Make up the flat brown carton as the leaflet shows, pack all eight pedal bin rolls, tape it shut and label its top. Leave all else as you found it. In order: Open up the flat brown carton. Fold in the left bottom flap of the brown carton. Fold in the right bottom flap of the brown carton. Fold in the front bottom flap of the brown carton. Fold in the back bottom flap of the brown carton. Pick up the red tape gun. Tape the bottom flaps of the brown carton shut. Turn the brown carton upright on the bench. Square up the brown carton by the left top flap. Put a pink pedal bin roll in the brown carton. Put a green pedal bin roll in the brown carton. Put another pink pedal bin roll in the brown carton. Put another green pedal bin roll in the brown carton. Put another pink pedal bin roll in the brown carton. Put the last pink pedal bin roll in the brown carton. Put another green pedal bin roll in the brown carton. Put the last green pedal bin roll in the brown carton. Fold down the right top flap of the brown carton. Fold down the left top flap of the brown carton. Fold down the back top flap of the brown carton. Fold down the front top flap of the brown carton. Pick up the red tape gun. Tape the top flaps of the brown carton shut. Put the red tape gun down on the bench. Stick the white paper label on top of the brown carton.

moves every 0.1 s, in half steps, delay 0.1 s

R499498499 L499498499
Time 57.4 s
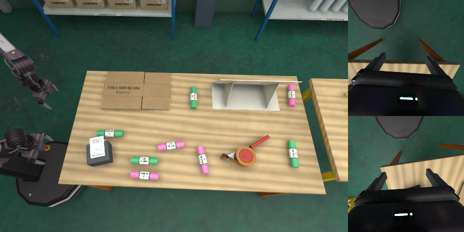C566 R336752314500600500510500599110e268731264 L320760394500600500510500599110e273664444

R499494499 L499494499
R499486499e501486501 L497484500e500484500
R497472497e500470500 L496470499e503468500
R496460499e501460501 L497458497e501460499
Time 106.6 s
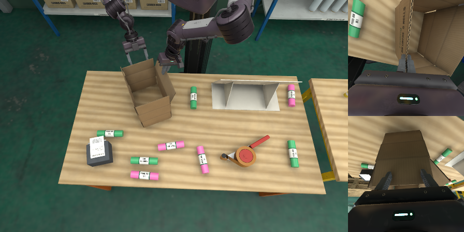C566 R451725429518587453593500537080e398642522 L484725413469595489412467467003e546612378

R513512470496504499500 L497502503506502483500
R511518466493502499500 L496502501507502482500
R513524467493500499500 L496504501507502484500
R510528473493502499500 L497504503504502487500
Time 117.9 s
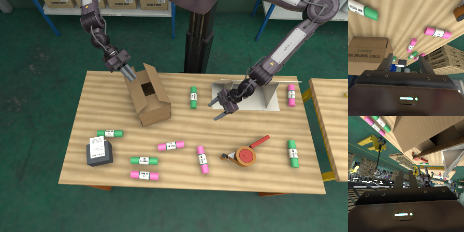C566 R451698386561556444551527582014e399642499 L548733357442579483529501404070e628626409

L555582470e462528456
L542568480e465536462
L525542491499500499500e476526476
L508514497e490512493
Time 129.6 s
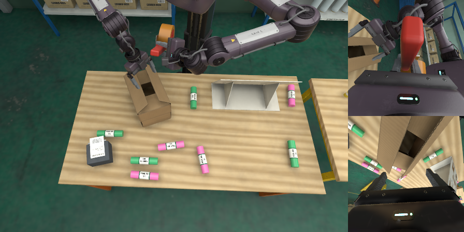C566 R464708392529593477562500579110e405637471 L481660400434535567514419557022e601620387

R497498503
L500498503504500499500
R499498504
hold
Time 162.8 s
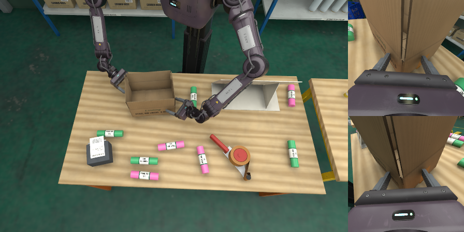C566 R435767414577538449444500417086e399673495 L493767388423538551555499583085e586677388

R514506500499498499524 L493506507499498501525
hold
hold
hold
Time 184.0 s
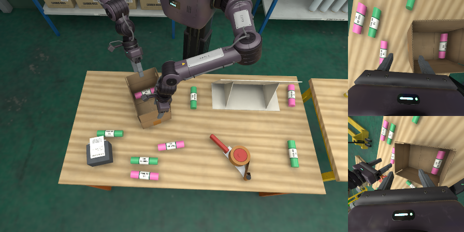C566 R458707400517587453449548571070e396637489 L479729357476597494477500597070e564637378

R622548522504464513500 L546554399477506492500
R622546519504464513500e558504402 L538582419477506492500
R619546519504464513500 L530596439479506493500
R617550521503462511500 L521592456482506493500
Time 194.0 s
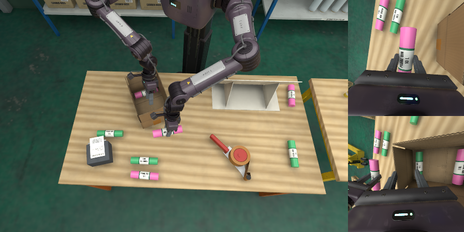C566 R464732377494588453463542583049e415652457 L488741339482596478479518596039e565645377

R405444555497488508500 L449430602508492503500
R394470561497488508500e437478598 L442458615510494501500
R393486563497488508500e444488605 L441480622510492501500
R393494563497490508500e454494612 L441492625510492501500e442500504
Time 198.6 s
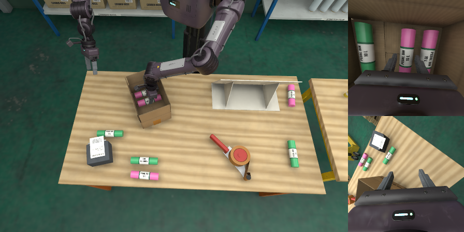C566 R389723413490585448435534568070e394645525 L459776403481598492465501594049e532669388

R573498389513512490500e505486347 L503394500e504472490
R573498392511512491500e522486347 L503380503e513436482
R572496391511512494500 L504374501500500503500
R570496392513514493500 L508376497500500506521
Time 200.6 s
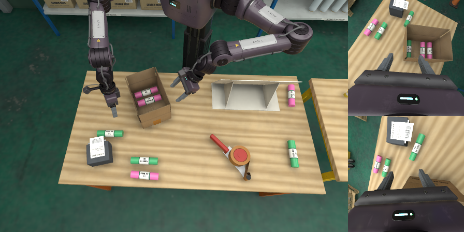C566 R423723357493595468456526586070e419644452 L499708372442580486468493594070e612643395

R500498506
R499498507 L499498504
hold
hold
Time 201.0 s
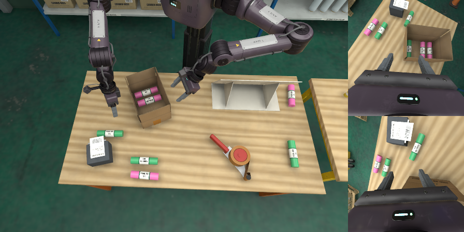C566 R423723358493595468456526586070e419644452 L499708372442580486468493594070e613643395

hold
R499498504
B500501503
B501505510
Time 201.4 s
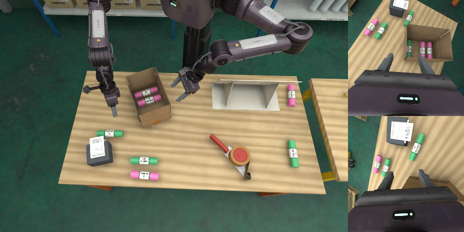C566 R423723357493595468456526586070e419644453 L499708372442580486467493594070e613643395

B502511520
B503517529
B503521538
B504525546
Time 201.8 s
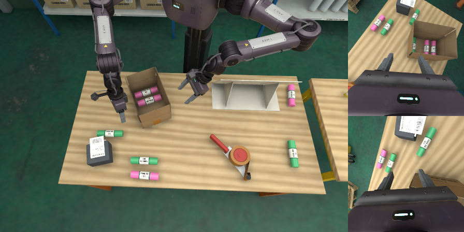C566 R436723348496595468450526583070e425644444 L511707368443580482461493592070e621643397

B504529554
L501498504 B505533560
B505536566
B505538570
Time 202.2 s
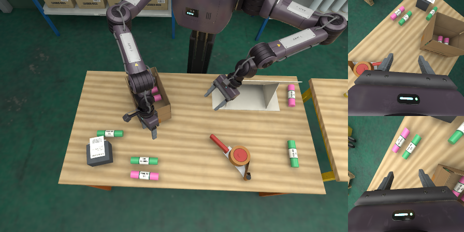C566 R475723326501595468436526573070e445644420 L545708359447580472445493584070e647643407

B505540574
B505542577
B505543578
B505543578
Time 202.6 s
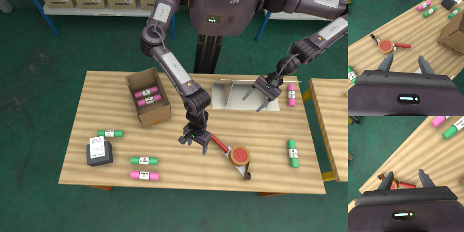C566 R532723308509595469421526556070e479644394 L592708357455580461428493569070e678643427

B505542577
B505541575
B505539572
B505537569
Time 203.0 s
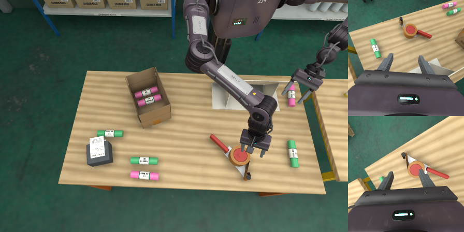C566 R592723305516595472410525535070e520643375 L639708366465580451413493549070e706643455

B505535563
B504531557
B504527550
B503523542
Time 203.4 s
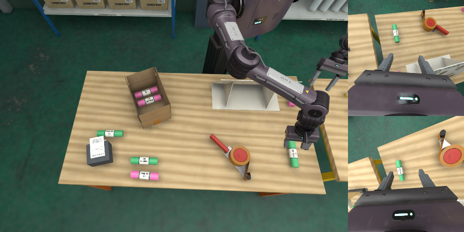C566 R639723312521595475405525518070e557644367 L674708381475580446406493532070e724643482

B503518533
B502513525
B502508516
B501504506
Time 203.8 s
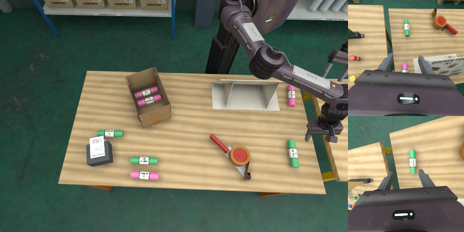C566 R662723320523595477404525508070e578644366 L690708392481580443403493523070e731643498

hold
hold
hold
hold
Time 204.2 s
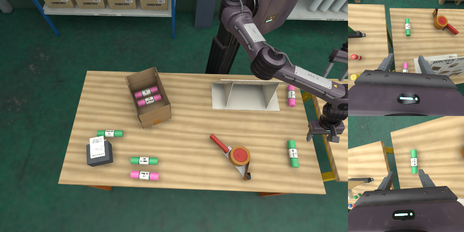C566 R663723319523595478404526508070e580644366 L690708392481580443403493522070e732643500

hold
hold
hold
hold
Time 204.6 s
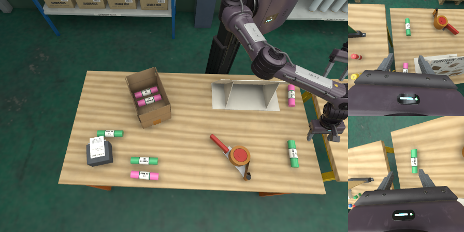C566 R663723320523595477404526508070e580644366 L691708392481580443403493522070e732643500

hold
R497506503e508510503 L496506501e501508496
R497522503e508526503 L499522501e500524494
R497538503e508542503 L499538501e500540494
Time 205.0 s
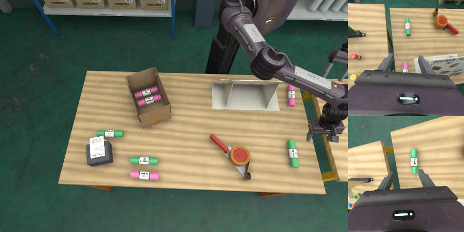C566 R663725320523595477404526508070e580644366 L691709392481580443403493522070e732644500

R499546501e508550503 L497546500e500548494
R497550500e508552503 L497550500e501548493
R496550501e507552501 L497550500e500544494
R496544501e507548501 L497544503e500542494
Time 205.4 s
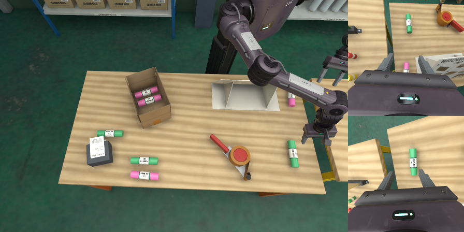C566 R663736320523595478404526508070e581654367 L691720392481580443403493522070e732654500

R496532501e507540501 L497532503e500540497
R497516503e506526503 L496516501e501528493
hold
R496498501
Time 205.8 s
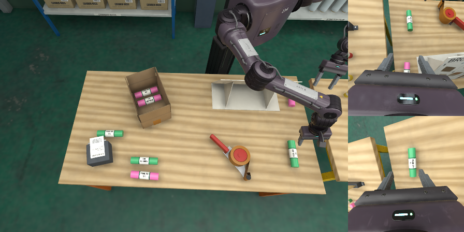C566 R663742320523595477404526508070e581663366 L691726392481580443403493522070e732662500

hold
hold
R497504503 L499504504501500499500
R500528503 L494534520513500496500
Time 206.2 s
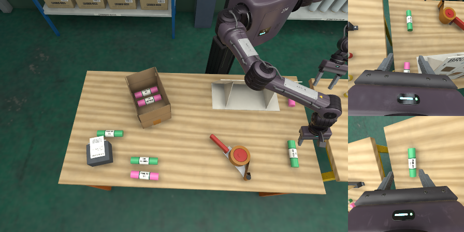C566 R663742320523595477404526508070e580662366 L691727392481580443403493522070e732662500

R501552501 L489568540525500491500
R500564500 L485596555537500486500
R500560500 L483610562541498481500
R497536500 L483600559538498484500
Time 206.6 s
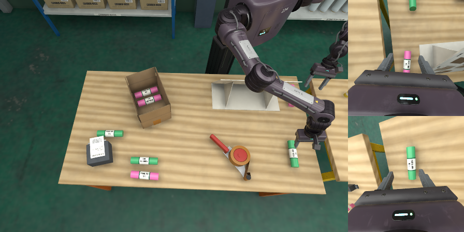C566 R664754320523595478404525508070e583668367 L689744401488592462402496521070e732663493

R497510503 L486576548530500487500e497510432
R496498504 L492540528516500493500e494502458
L497510511506500497500
L499498501
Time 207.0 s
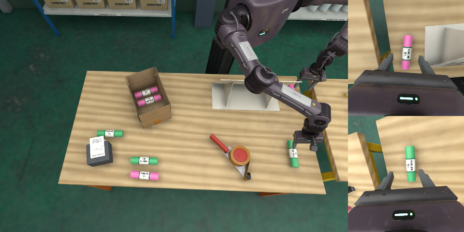C566 R664757320523595477404526508070e583671368 L687758410496598479402500520070e732665480

hold
hold
hold
R497500500
R497500500 L497498500
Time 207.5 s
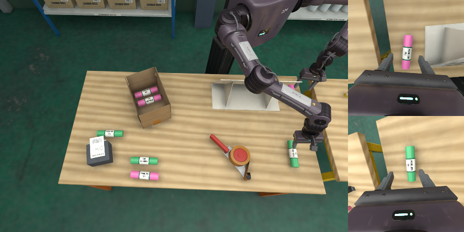C566 R664757320523595477404526508070e583671368 L687758410496598480402500520070e732665479

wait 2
L497500500
hold
R499518499500500500497 L497518503
R504554493 L494554509
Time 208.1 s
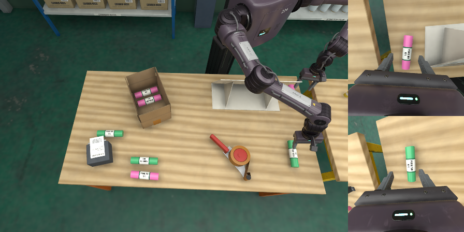C566 R664757319523595477404526508070e584671368 L687758409496598480402500520070e732665479

R508584491 L493584510
R508600494 L494598509
R504592496499500499497 L496590507
R497570500 L499568504
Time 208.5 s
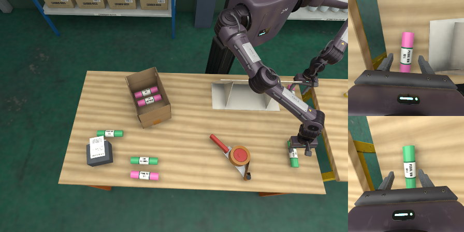C566 R666774318523595478404525508067e593681374 L686775411496598480402500520070e731673477

R494538503499500499497 L497542503500500500497
L496516501
R496504504499500499497
hold
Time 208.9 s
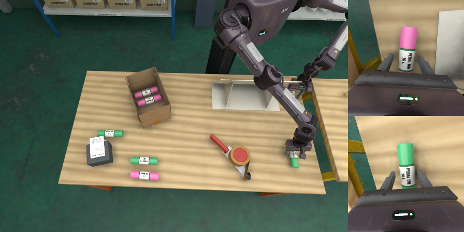C566 R667784317523595478404526508061e602689382 L686785412496598480402500520070e730678474

R496504504499500499497 L499498499500500500497
hold
R496502504500500497497 L500498500499500499497
hold
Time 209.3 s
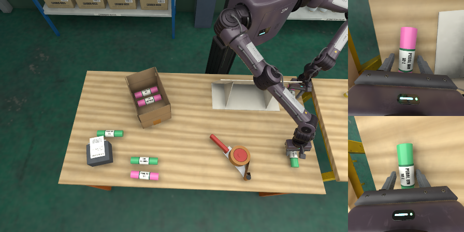C566 R666784317523595477404525508055e601689382 L686785411496598480402500520064e730678474

R499502504501500499497 L499498501500500500497
hold
R499502504499500499497 L497500500500500500497
hold
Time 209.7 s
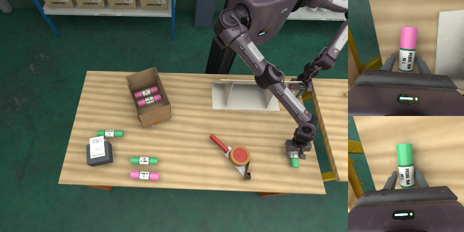C566 R666784317522595478403525508049e604689384 L686785411496598480402500520058e730678475

R496500504500500497497 L497498500500500500497
hold
R496500504500500497497 L499498501500500500497
hold
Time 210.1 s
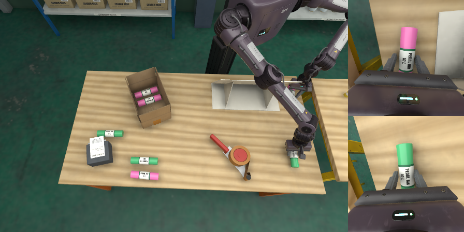C566 R667784317523595478404525508044e603689383 L686785411496598480402500520052e730678475

R496500504499500499497 L499498501500500500497
hold
R496498504500500500497 L497500500500500500497
hold
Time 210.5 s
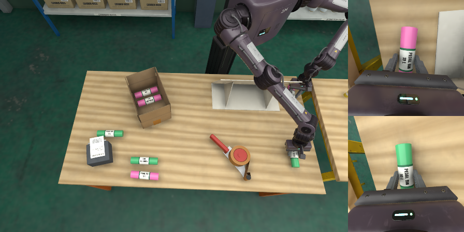C566 R667785317523595477404525508039e602689383 L686785411496598480402500520046e730677475

L500498500500500500497
hold
L497498500500500500497
hold
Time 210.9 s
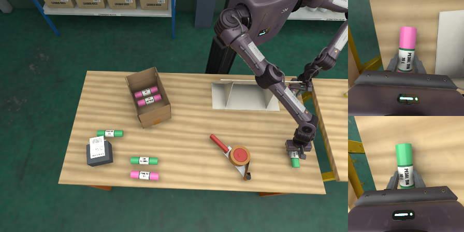C566 R667785317523595477404525508039e604690384 L686785411495598480402500520040e730677475

hold
hold
R492488506 L497486500e501488496
R493464507 L497460500
R493442504497500494500 L499440496497500500500
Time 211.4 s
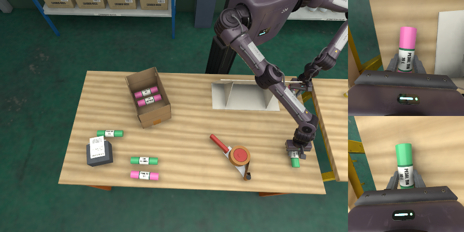C566 R667784317523595478404525508039e602689383 L686784411495598480402499520039e730676475

R494430503493500487500 L499432490493500501500
R497424503491500483500 L501428484490500501500
R504420504487498479500e418490466 L507424479487500504500
R508406500482498470500e400506473 L511410466482500507500
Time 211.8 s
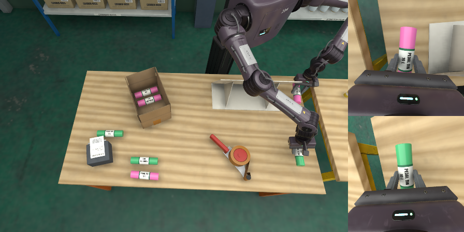C566 R667770317530591473406533507039e583680369 L686770409494597475402500520039e732671480

R507394496477500463500e400500479 L513398456479500507500
R504406499480500466500 L513390450476500507500
R503434500486500475500 L513388448475500509500
R501468501493500487500 L515388448475500509500
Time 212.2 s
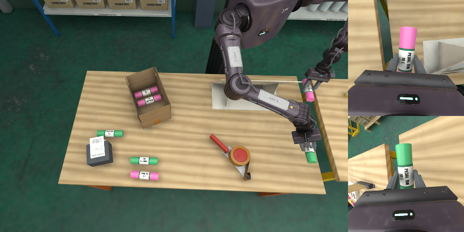C566 R668749316550576460416555500039e562680364 L689748399489591460402497521039e732665490

L515394450477500509500
L513412459482500507500
L508434472484500504500e497484506
L501466487e499488499
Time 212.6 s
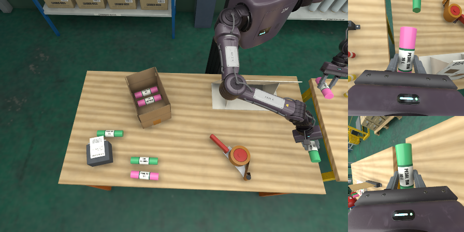C566 R669745316554572457420559498039e558680364 L693725389483582445402494521039e732662496

hold
hold
hold
hold
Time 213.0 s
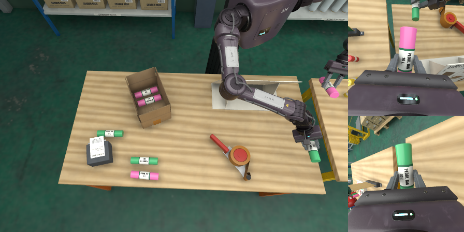C566 R669745316554572457420559498039e558680364 L693721387483580443402494521039e732660496

hold
L497498503
hold
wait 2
B500498497
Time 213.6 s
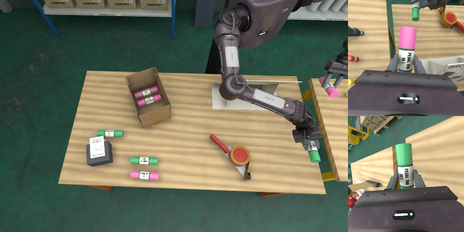C566 R669746316554572457419559498039e558680364 L694721387483580442402494521039e732660497

B501493490
B502486481
B503479471
B503473463
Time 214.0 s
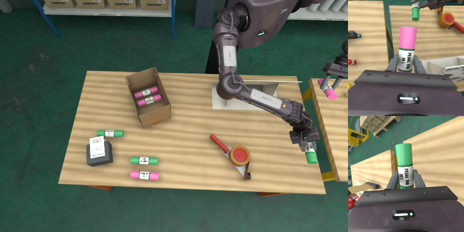C566 R662745313553573456419559501039e552680364 L689722383481580443403494524039e730660491

B503467455
B503462448
B504457441
B504453436
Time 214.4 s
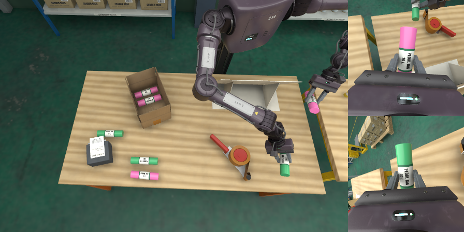C566 R625746297546573449420559512039e524680364 L662722363473580446407494537039e718660465

B504450431
B504448427
B504445423
B503443422
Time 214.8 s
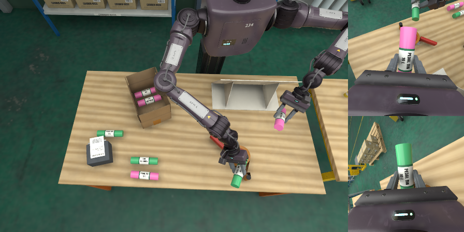C566 R567746285534573440425559529039e482680372 L617722342463580453417494556039e693660429

B503443421
B504443421
B504444422
B504446425
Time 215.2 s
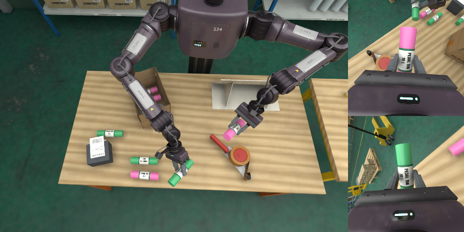C566 R498746287519572434434559546039e437680391 L560721330452580464434494575039e656660396

B503448428
R501496504 B503452433
B504456439
B504460445
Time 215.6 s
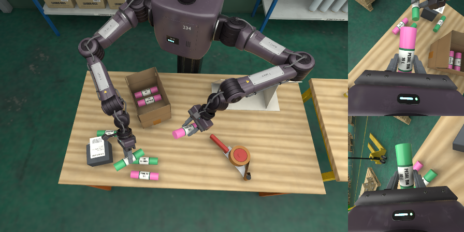C566 R436746304504572431446559560039e401680419 L506722331446580475452494588039e615660375

B503465451
B503471459
B503477467
B502482476
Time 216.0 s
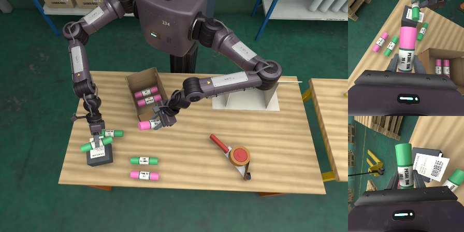C566 R397746323493572431456560567039e380680442 L470721340442580484466495594039e585660365

B501489485
B501496494
hold
hold
